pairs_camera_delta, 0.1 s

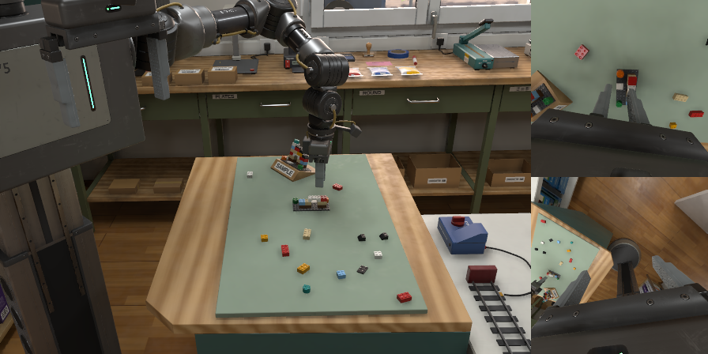R -173 -89 580, 4 89 46, -70 35 -63, 110. L 142 6 1284, 3 89 46, -21 45 -87, 28. Base. Camera 1545, -3 -89 -46

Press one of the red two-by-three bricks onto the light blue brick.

R: position x=+1 y=+0 z=+1 | L: position x=+31 y=-12 z=+40 rotation rx=+0.6 ry=+16.0 rz=+8.3 | base forward=+0 left=+0 turn_left=+0.0
